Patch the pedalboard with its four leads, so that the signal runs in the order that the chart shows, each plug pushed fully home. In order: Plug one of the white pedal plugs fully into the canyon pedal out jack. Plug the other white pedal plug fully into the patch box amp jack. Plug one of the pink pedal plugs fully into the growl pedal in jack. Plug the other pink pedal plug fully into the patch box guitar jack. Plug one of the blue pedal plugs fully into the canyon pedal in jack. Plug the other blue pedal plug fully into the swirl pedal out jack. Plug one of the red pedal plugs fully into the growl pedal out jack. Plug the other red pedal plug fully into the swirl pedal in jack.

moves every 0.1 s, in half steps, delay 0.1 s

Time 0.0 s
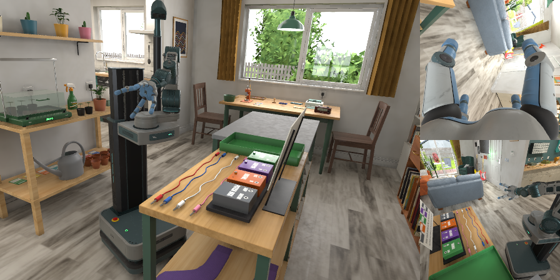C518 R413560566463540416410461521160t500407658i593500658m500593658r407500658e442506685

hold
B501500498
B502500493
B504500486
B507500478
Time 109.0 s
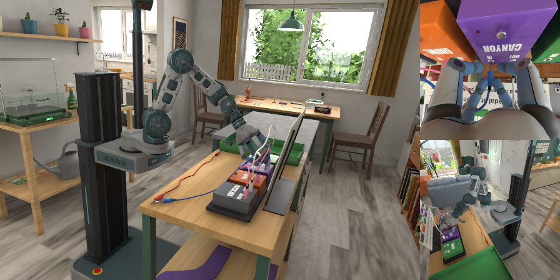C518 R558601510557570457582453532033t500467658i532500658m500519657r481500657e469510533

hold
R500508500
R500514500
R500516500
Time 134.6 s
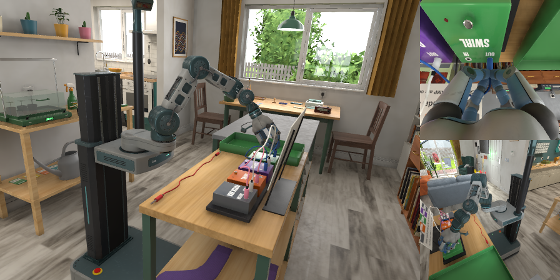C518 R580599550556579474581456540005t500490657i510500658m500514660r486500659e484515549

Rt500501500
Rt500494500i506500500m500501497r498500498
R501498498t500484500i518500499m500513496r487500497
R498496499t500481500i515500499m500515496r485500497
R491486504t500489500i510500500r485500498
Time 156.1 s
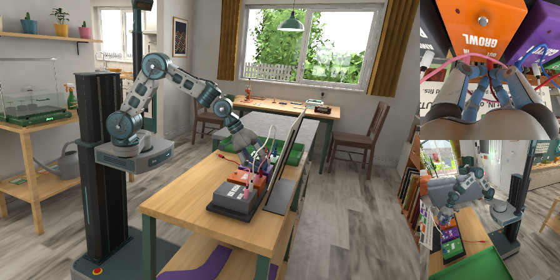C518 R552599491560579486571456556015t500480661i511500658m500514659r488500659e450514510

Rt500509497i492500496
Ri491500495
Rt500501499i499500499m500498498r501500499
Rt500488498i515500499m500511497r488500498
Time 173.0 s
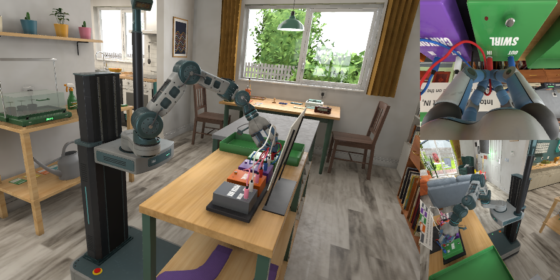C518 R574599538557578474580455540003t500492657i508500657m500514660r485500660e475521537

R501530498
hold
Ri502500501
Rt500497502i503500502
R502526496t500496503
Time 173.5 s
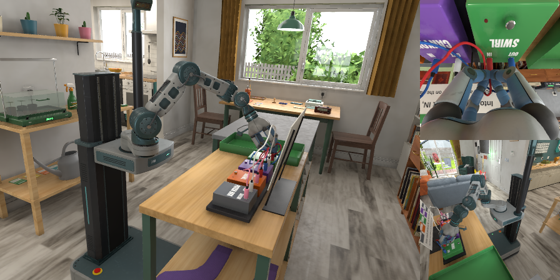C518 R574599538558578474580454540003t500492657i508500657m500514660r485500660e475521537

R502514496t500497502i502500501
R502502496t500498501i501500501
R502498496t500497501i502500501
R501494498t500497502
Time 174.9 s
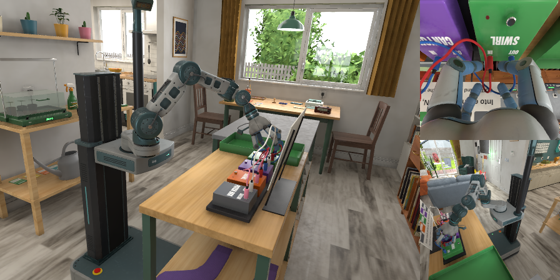C518 R574598538556579474581456540074t500455658i546500658m500548656r450500656e475521537

R494490503m500516500
R490484506m500512500
R485478508
R476466510m500504500
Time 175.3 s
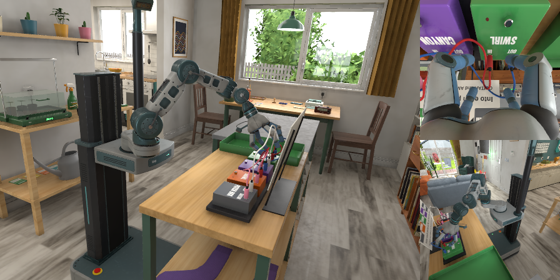C518 R571594539556579474580456540098t500445657i555500658m500562657r444500658e473519537

R466456513m500501500
R451444523m500500501
R438440530m500496501
R426440535m500494501
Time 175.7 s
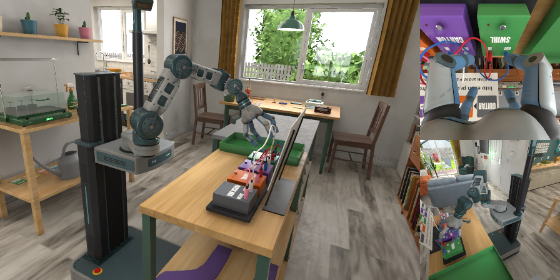C518 R561583544556578474580456540099t500445657i556500658m500562657r444500658e463513536

R421446537m500494500
R418456537
R424466536
R439478528
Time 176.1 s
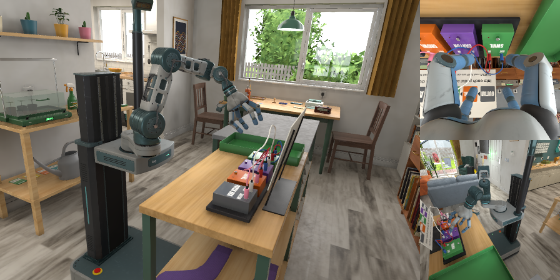C518 R544573552557578474580455540093t500445657i556500658m500557657r444500658e452508534

R455488521m500499500
R475496512
hold
R500500500
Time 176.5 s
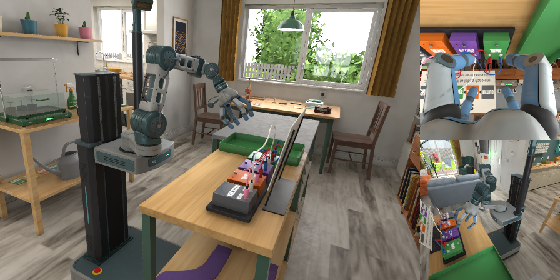C518 R538571555556579474580456540093t500445657i556500658m500556657r444500658e450508533

hold
hold
hold
hold
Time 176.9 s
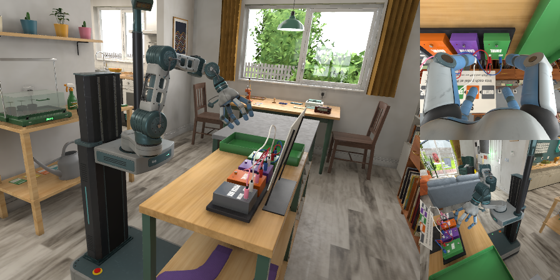C518 R538571555556579474581456540092t500445657i556500658m500556657r444500658e450508533

hold
hold
hold
hold
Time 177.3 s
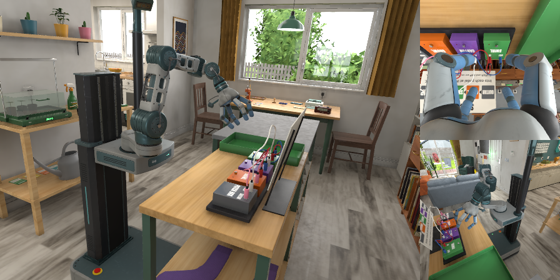C518 R538571555556579474581456540092t500445657i556500658m500556657r444500658e450508533

done
